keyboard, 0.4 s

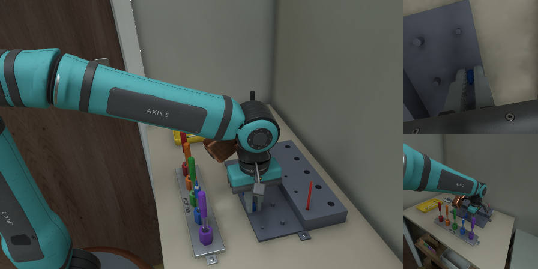R 77 575 540, 0 100 0, -98 0 -20, 11. Camera 597, -4 56 83, 100 8 0

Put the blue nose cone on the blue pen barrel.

> a1 r49 x2
